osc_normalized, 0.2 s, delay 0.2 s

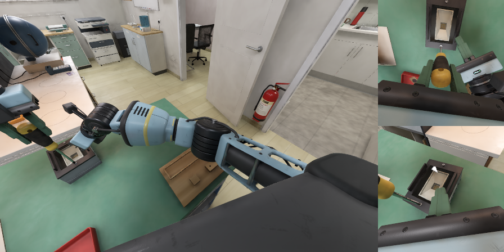R 559 275 118, 32 71 -63, 91 -41 -1, 0. L 499 302 235, -1 0 -100, 41 -91 -1, 33. Base. Head -18 47. Camera 167 -25 499, 65 -21 -73, -31 -95 0

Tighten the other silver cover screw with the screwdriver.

[0.000, 0.000, 0.000, 0.000, 0.000, 0.000, 0.99, 0.002, 0.012, 0.000, -0.015, 0.007, -0.698, 1.00, 0.000, 0.000, 0.000, 0.000, 0.000]
